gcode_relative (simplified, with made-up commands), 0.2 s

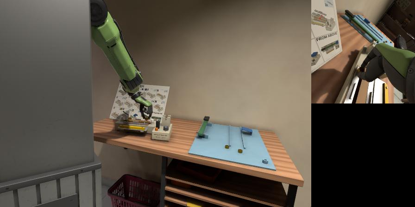R 367 -576 909, -3 -3 -100, -67 -74 5, 6, tips 15 32 124, 15 63 126, 7 44 65, -10 42 57. Base. Camera -659 10 1235, 83 -53 -20, -53 -85 4

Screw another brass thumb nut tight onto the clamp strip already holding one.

G91 G1 X0.0 Y-0.2 Z-1.3 A0.0 B0.0 C0.0 S0.0
